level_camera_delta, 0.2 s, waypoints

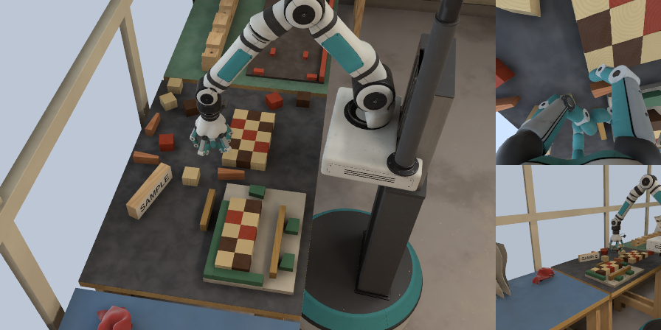R -127 1378 1273, 0 100 -1, 18 -1 -98, 39, tips 0 28 100, 39 -12 146, 16 22 109, -16 22 109, -38 -12 147. Base. Camera 1467, -1 76 66, 100 1 0

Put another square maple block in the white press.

R465501556500492500499t500500500i500500500m500500500r500500500l500500500 B500500500
